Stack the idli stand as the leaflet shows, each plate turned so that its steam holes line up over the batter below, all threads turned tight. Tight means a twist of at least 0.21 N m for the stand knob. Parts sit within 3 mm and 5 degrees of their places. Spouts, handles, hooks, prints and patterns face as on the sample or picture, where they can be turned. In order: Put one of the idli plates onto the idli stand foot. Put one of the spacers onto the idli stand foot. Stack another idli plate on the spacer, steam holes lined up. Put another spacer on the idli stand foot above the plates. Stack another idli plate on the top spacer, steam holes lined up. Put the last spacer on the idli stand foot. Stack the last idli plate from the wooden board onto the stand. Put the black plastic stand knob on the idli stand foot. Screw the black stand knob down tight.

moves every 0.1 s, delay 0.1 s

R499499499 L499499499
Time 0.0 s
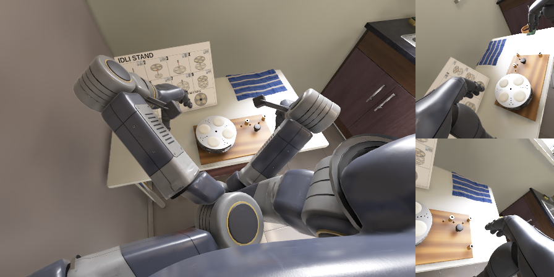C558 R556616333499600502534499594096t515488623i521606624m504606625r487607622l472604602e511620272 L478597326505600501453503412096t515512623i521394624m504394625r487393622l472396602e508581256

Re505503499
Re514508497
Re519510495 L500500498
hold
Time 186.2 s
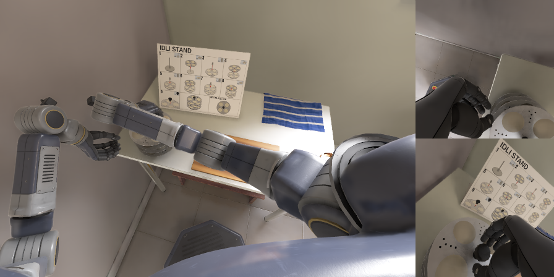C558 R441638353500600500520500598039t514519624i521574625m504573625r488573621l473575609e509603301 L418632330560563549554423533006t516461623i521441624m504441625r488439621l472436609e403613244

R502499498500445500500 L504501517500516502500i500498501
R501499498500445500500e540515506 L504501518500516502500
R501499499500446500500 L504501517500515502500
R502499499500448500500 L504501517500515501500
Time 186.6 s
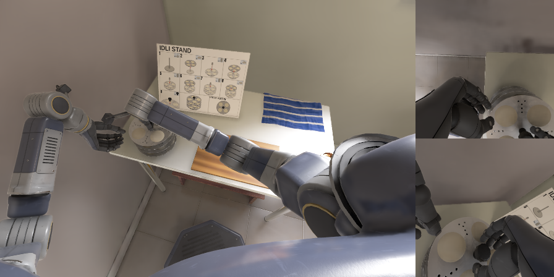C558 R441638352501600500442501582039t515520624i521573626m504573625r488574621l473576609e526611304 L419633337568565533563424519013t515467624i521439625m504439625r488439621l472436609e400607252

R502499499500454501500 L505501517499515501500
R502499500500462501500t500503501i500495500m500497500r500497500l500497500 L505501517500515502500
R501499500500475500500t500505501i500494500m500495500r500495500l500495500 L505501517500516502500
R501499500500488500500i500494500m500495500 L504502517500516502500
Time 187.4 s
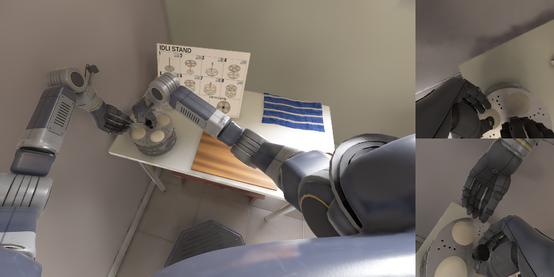C558 R441638352500600500409500541026t514525625i522566626m504566626r488565621l472567609e531609307 L423635352573568497567427488013t515467624i521439625m504439625r488439621l472436609e402592271

R501500499500500500500t503520494i499488496m500496498r500494500l500494500 L505503515500513501500
Rt504528491i499483495m500494497 L504505511500510501500
L503507506500506501500
Rt503527491m500493498 L502509502
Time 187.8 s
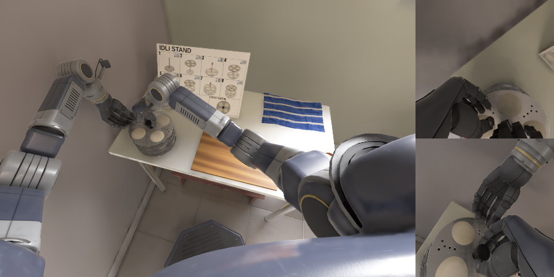C558 R441638352500600500409500541023t514527624i522565626m504566625r488559621l472561609e530609307 L424638357571569485565428478013t515467624i521439625m504439625r488439621l472436609e406586279

Ri499483495 L500508499
Rt504528490i499482494 L500506499
Rm501492497 Lm500498501
Rt504529490i498482494 L502502498500500500500
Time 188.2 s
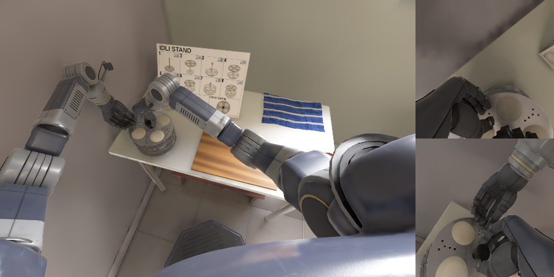C558 R441638352500600500409500541023t514527624i522565626m504566625r488559621l472561609e530609307 L424640357571569485566428478011t515467624i521439625m504443624r488439621l472436609e407587279

Rt504529489 Lm500495502
Rt504530489i498481494 Lm500494502
Rt504531488i499480493 Lm500493503
R501501500t504533487m500491497
R501502500i499479492m500491496 L502501499m499492503
R500503499t505535486i498478492m500490496
R500505499 L501501498m499492502
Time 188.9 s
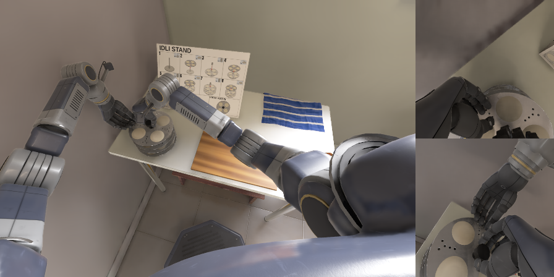C558 R441638352500600501409499541022t514528624i522565626m504565625r488559621l472561609e530609307 L424640358570569485566428477012t515467624i521439625m504441625r488439621l472436609e407587280

R501506500500502499500
R501507500500505499500 Lm500493502
R500508500499510499500 L500502499m500493502
R501507500499514500500
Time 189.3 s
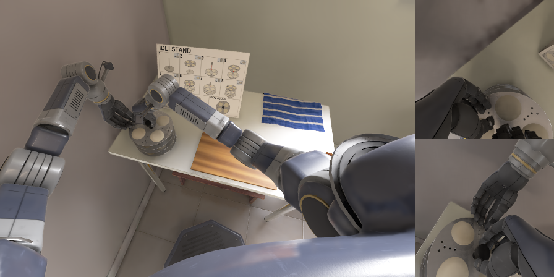C558 R440638353500600501411499546022t513527624i521564626m503565625r488559621l472561609e530610307 L424639358571569485566428477013t515467624i521439625m504440625r488439621l472436609e407587280

R501507500500515500500
R501507501500516499500
R501507501499516499500e497501498
R501507501499516499500t512535486i499481493
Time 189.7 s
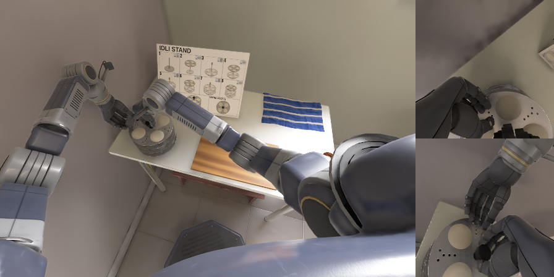C558 R440638352499600501423499564022t508528624i521563626m504566625r488559621l472561609e528611305 L424639358571569485566428477013t515467624i521439625m504439625r488439621l472436609e407587280

R502507502500516499500
R502507502500516499500t515535486m501489496 Lm500493503
R502507501499514499500
R502507501499511499500
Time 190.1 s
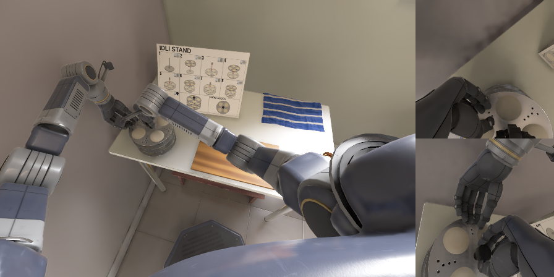C558 R440638353499600501439499579021t508528624i523562625m504567625r488559621l472561609e526611304 L424639358571569485566428477013t515467624i521439625m504439626r488439621l472436609e407586280

Rt516535486 Lm499494502
Rt517535485i497482493
hold
Rt518536485
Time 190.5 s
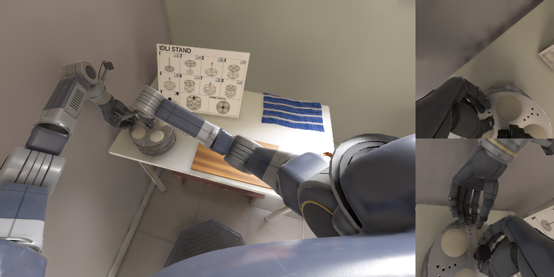C558 R440638353500600501444499583022t508528624i523562625m505567625r488559621l472561609e525611304 L424639358571569485566428477013t515467624i521439625m504439626r488439621l472436609e407586280

Lm499495501
R502507500499504500500
R502507500499507500500
R502507500500510499500t518536484 Lm500495501
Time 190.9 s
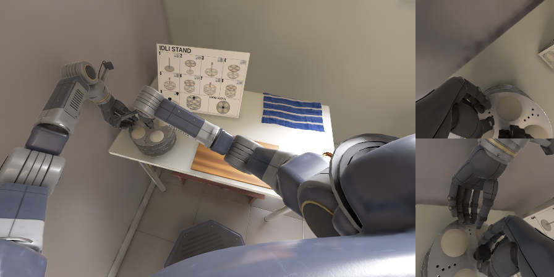C558 R440638353499600501446499584022t509528624i522563625m505566625r488559621l472561609e525611303 L424639358570569485566428477014t515467624i521439625m504438626r488439621l472436609e407586280

R502507500500512499500 Lm500496501
R502507500499511499500
R502507500499508499500t519536484i498480492 Lm500497501
hold
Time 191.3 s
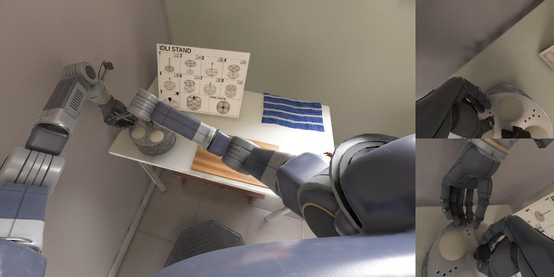C558 R440638353500600501457499591022t510528624i522563626m505566625r488559621l472561609e523611303 L424639358571569485566428477014t515467624i521439625m504438626r488439621l472436609e407586280

hold
Rt519536484i497480492 Lm500498501
R501507500
Rt514529489i497483494m500491497
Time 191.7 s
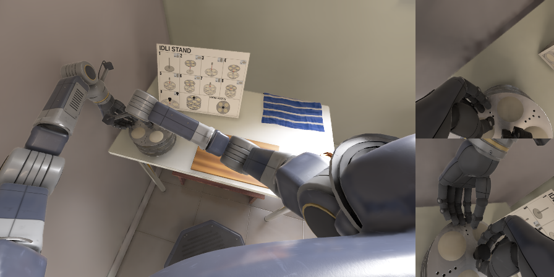C558 R440638353500600501459499591022t512528624i523563626m505566625r488559621l472561609e522611303 L424639358570569485566428477014t515467624i521439625m504438626r488439621l472436609e407586280

R501506499t506512497i499493498m500497499 Lm500499501
R501505499t499500500i501500500m500501500r500501500l500501500 Lt500504500i500496500m500495500r500496500l500496500
R501503499t500498500i501502500m500502500r500502500l500502500 L502498498t500507500i500494500m499491500r500494500l500494500
R502500499t500498500i500503500m500503500r500504500l500504500 L501494498m499489500r500494500
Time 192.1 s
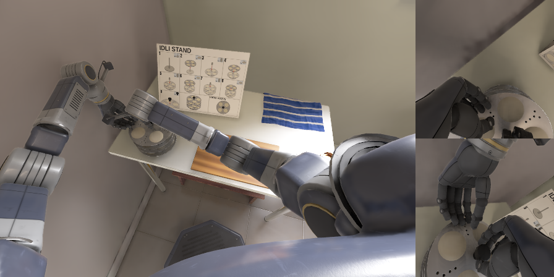C558 R440638353500600501459499591025t511526624i523564626m505567625r488560621l472561609e522610303 L424639358571569485566428477017t515469624i521437625m504438625r488437621l472434609e407587279

R502498499t501497500i500504500m500504500r500505500l500505500 L497489496i500497500
Rt502490500i500512500m500511500r500511500l500515500 L493484494m500495501
R501496499t503491500i499511500m500509500r500511500l500515500 L489482490m500502500
R501494499t503494500i498507499m500504500r500511500 L487482486m501504500
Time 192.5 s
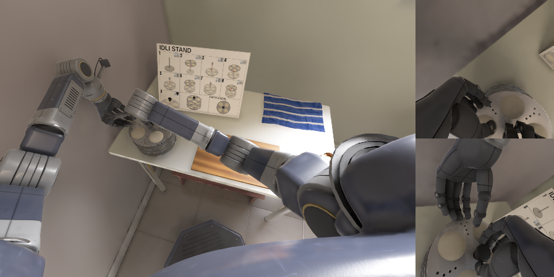C558 R441638352501600500460500592040t512519624i523573626m504575625r488569621l472573610e522610302 L422634356571569485566428478029t515474624i521433625m503427626r488432621l472430609e404586277

R502488499t502499500 L492483483m500505499
R506480498i499500500 L498485481m500503500e487502487
R518476496 L503488480
R530478492 L506490481
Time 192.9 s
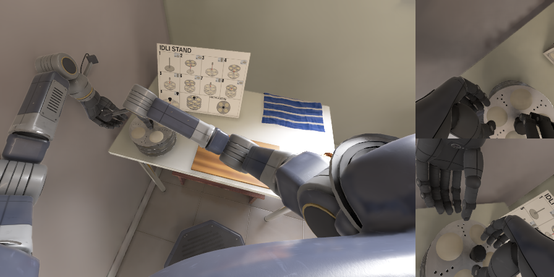C558 R443631352500600500460500592046t515516624i521577625m504577625r488577621l472579609e524610303 L419627349571569486566428478027t515474624i521433625m504433625r488432621l472430609e399587271

R542483489 L507493486
R549486488e529514492 L505495492
R549488488
R545490489
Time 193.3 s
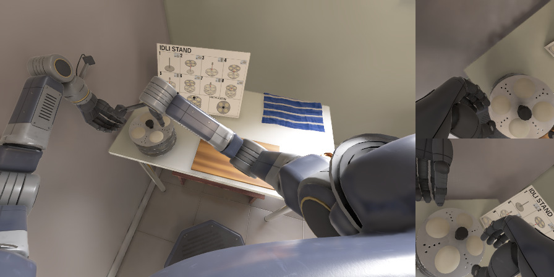C558 R460624347500600501460499592046t515516624i521577626m504577625r488577621l472579609e535616300 L421625344571569485566428478026t515474624i521433625m504433625r488432621l472430609e397589269

R532493492 L500500499
R518496494
R508499497
hold
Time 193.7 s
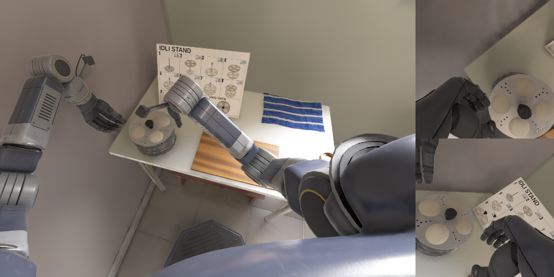C558 R472622345500600500460500592046t515516624i521577626m504577625r488577621l472579609e539619296 L420625344571569485566428478026t515474624i521433625m504433626r488432621l472430609e397589269

hold
hold
hold
L502499499
hold
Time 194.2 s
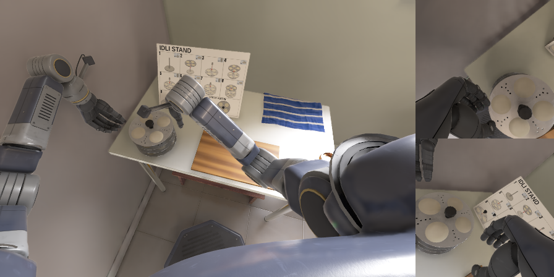C558 R472622345501600500460500592046t515516624i521577626m504577625r488577621l472580609e539619296 L421625344571569485566428478026t515474624i521433625m504433626r488432621l472430609e397589269

R501499499 L502499499
hold
hold
hold
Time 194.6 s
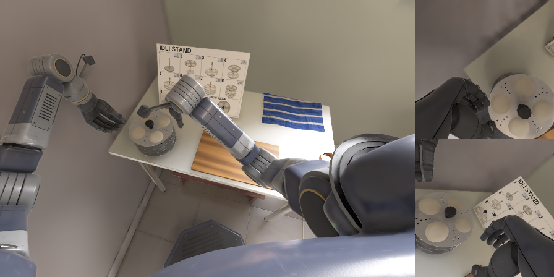C558 R472622345501600500460500592046t515516624i521577626m504577625r488577621l472580609e539619296 L421625344571569485566428478026t515474624i521433625m504433626r488432621l472430609e397589269

hold
hold
hold
hold
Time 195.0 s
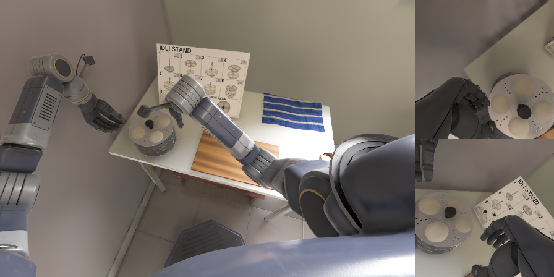C558 R472622345501600500460500592046t515516624i521577626m504577625r488577621l472580609e539619296 L421625344571569485566428478026t515474624i521433625m504433625r488432621l472430609e397589269

done
